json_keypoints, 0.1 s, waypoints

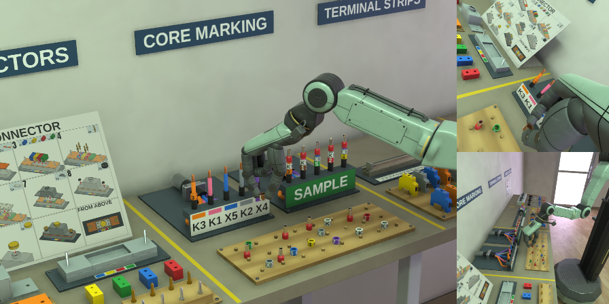R 614 240 121, -1 4 -100, 94 34 1, 0, tips 20 42 148, 22 70 150, 8 52 81, -13 48 73. Base. Camera -478 1261 804, 71 -60 -37, -65 -76 -3
{"arm": {"points": [615.3, 235.1, 240.9, 604.7, 237.1, 121.0, 623.5, 243.8, 121.1], "thumb": [20.0, 42.1, 147.7], "index": [21.7, 70.4, 149.9], "middle": [8.3, 52.0, 81.3], "ring": [-13.0, 48.4, 72.6]}, "base": [0.0, 0.0, 0.000]}

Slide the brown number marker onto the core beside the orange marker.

{"arm": {"points": [663.8, 247.7, 281.0, 652.4, 246.8, 161.1, 670.2, 257.9, 161.2], "thumb": [21.6, 55.1, 143.7], "index": [23.3, 58.3, 145.8], "middle": [8.3, 52.2, 76.9], "ring": [-13.0, 49.7, 68.6]}, "base": [0.4, 0.0, 0.000]}
